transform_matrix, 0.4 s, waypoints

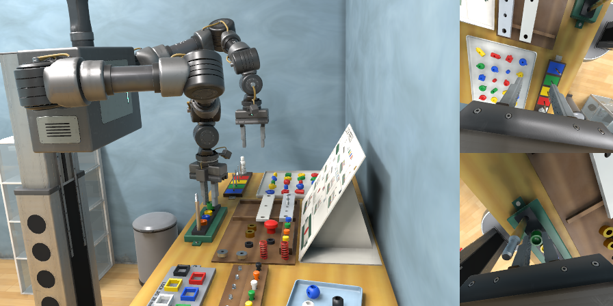R 382 43 54, 0 0 -100, 94 -34 0, 23. L 493 278 182, 0 0 -100, -100 0 0, 54. Base. Camera 688 -1191 502, -18 96 -23, 98 17 -6
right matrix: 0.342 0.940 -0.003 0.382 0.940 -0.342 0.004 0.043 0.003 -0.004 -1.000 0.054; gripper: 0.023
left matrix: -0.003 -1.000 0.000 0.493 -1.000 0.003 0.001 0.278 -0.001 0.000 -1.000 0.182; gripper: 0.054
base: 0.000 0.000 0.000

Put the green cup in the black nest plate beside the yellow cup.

right matrix: 0.341 0.940 -0.002 0.384 0.940 -0.341 0.004 0.042 0.003 -0.003 -1.000 0.044; gripper: 0.000
left matrix: -0.002 -1.000 0.000 0.493 -1.000 0.002 0.001 0.278 -0.001 0.000 -1.000 0.182
